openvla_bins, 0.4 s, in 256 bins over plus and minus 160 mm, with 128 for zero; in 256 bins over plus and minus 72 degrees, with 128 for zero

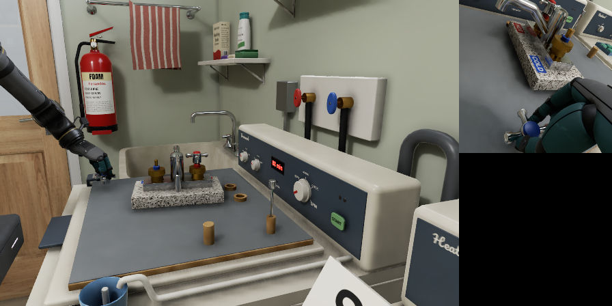R -344 62 892, 18 84 51, 84 13 -52, 6, tips 13 26 104, 13 53 105, 6 36 56. Base. Camera 335, 0 -97 -25

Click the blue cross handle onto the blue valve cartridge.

169 97 99 128 129 128 0 128 128 128 128 128 128 128 128 127 128 128 128
